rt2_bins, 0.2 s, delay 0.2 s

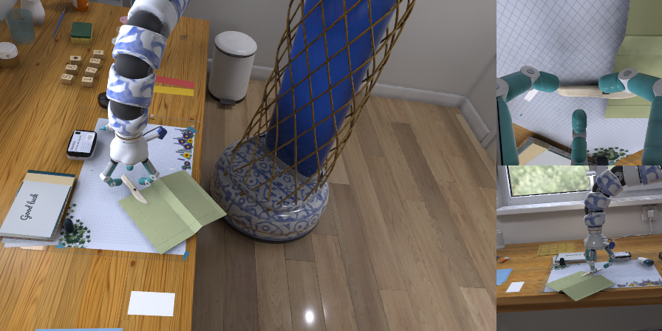R 835 39 767, 0 0 -100, 57 82 0, 47, tips 0 -32 133, 27 16 132, -27 16 132. Camera 1243 620 1583, -60 -37 -71, -67 72 19

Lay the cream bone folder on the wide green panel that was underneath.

0 128 128 128 128 128 128 171 128 128 128 128 128 128 128 128 128
